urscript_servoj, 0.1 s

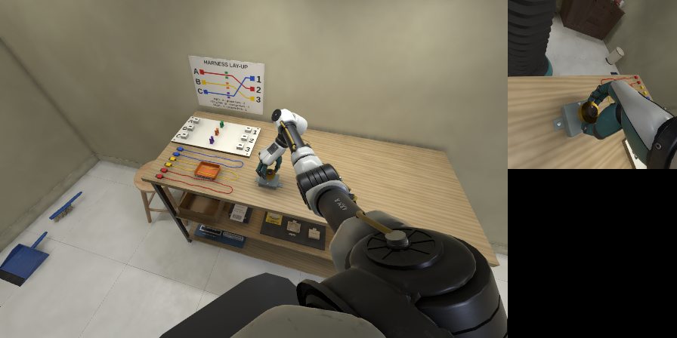R joints 42 28 49 56 -103 -101, 493 -385 67, 0 0 -100, 3 100 0, 42, tips 15 18 125, 24 75 126, 6 75 126, -10 43 56, -22 42 51. Torso joints 433. Base. Head -31 48. Camera 62 -46 713, 56 -34 -75, -52 -85 0
servoj([0.7389, 0.4832, 0.8477, 0.9846, -1.7946, -1.7607])
rq_move(142)
set_thumb([0.015, 0.018, 0.125])
set_index([0.024, 0.075, 0.126])
set_middle([0.006, 0.075, 0.126])
set_ring([-0.010, 0.043, 0.056])
set_little([-0.022, 0.042, 0.051])
set_torso([0.433])
set_base([0.000, 0.000, 0.0000])
set_head([-0.5455, 0.8452])

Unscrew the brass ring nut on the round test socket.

servoj([0.5451, 0.5527, 1.1312, 1.1128, -1.6224, -1.3789])
rq_move(123)
set_thumb([0.015, 0.014, 0.125])
set_index([0.024, 0.080, 0.126])
set_middle([0.006, 0.080, 0.126])
set_little([-0.021, 0.042, 0.051])
set_base([0.000, 0.000, -0.0003])
set_head([-0.5438, 0.8457])
